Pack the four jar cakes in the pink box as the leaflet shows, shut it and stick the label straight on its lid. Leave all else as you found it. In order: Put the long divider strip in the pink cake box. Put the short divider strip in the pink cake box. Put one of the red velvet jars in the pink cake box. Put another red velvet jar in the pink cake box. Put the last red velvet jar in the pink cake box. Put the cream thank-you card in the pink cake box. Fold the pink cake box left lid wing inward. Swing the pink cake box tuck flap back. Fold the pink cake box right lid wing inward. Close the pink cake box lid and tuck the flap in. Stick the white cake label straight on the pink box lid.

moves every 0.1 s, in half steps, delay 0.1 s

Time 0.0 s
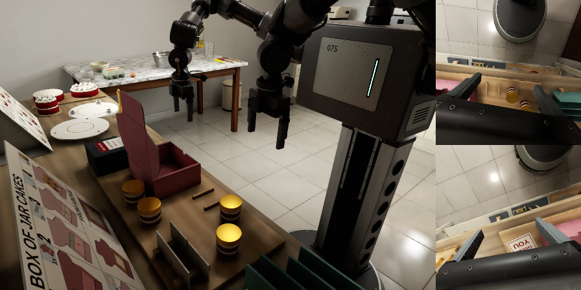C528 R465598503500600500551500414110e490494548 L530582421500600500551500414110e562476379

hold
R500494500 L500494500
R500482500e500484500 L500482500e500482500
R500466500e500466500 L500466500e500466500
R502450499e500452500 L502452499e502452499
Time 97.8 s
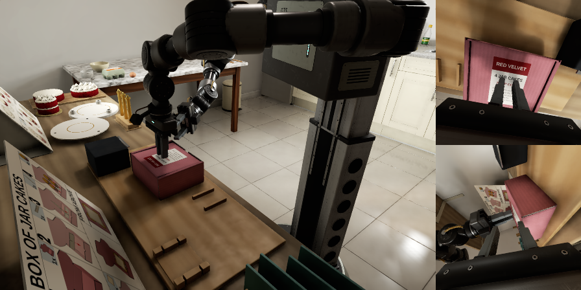C528 R458597473468512406511599509040e494558592 L457606439497600498438500578017e494511398

L507516505
L500510500
hold
L499498498
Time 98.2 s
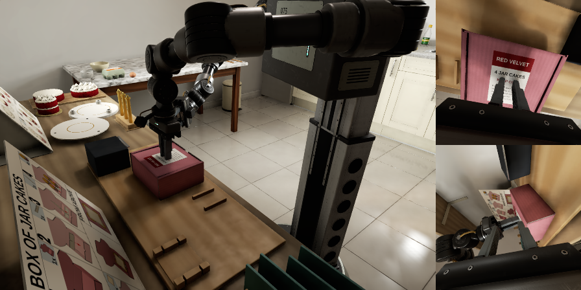C528 R456596476468512406511599509040e494556594 L458608440498600498438500578017e494513398

L503490501
L516486512
R500498500 L531486524
L538496529
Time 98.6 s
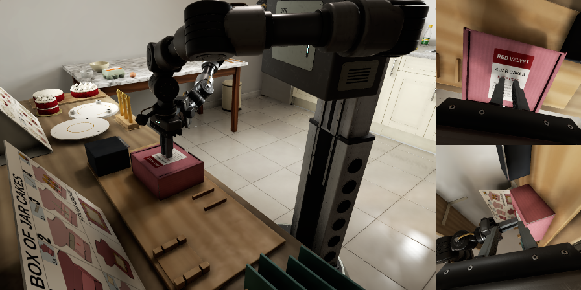C528 R456596476468512406511599509040e494556594 L461606442498600498438500578017e494512398

L531506524
L517516516
L507518505
hold
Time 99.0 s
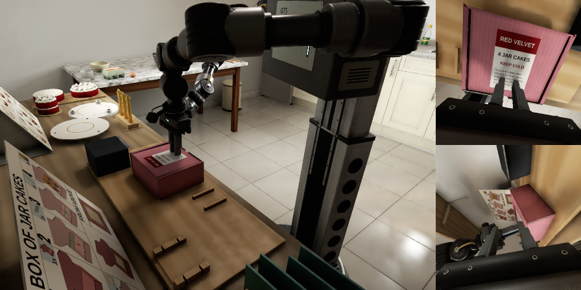C528 R456596476468512406511599509040e494555594 L465608446498600498438500578017e494514399

L500502500
L500490500
L503474496500500500523
L510444485e500450475
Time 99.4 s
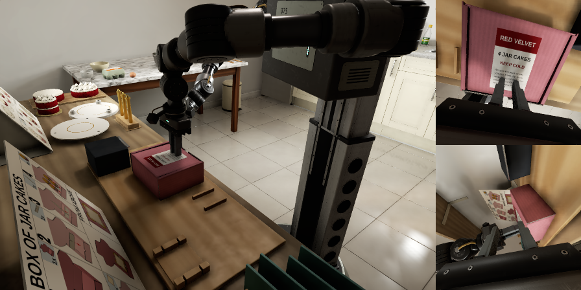C528 R456596476468512406511599509040e494555594 L465606446498600498438500578017e494512399

L522422470e505420463
L539414450e513412439
L554422435e521414425
L562438424e529424414
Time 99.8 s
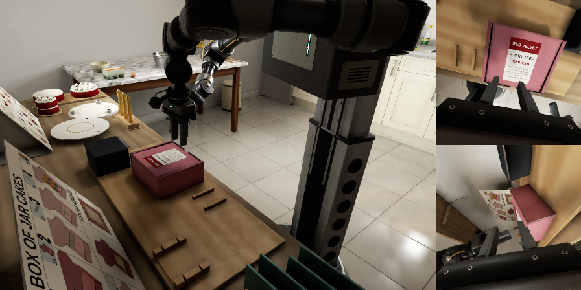C528 R456596476468512406511599509040e494556594 L472591438497600498438499578040e496497388

L560454425e531440422
L541476449
L518490479
hold
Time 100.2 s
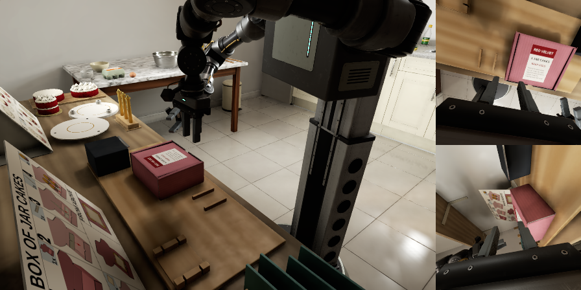C528 R456596476468512406511599509040e494556594 L480585427497600498438499578040e500489377

hold
hold
hold
hold
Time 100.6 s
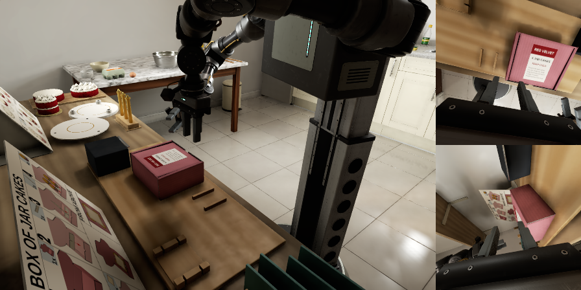C528 R456596476468512406511599509040e494556594 L480585427498600498438500578040e500489377

hold
hold
hold
hold
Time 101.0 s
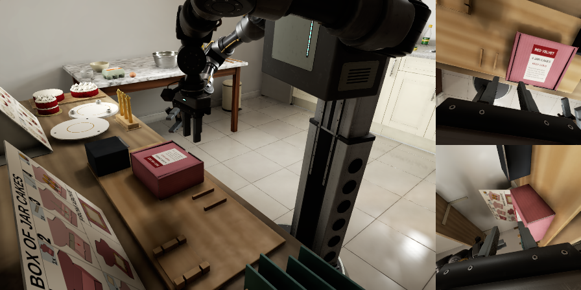C528 R456596476468512406511599509040e494556594 L480585427498600498438500578040e500489377

hold
hold
hold
hold
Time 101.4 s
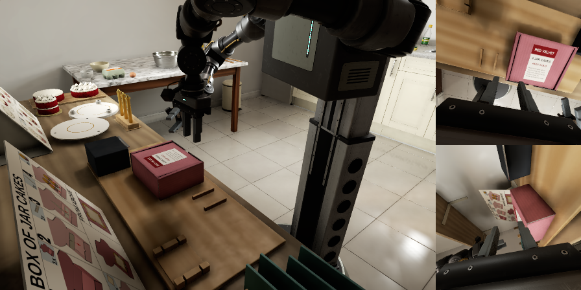C528 R456596476468512406511599509040e494556594 L480585427498600498438500578040e500489377

hold
hold
hold
hold
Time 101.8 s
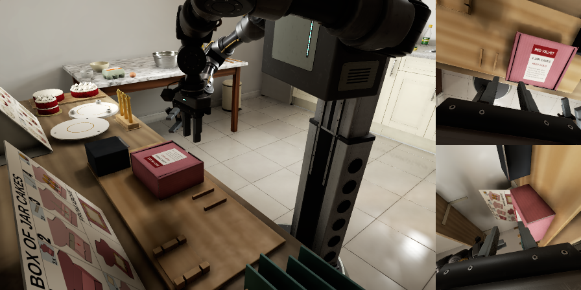C528 R456596476468512406511599509040e494556594 L480585427498600498438500578040e500489377

done
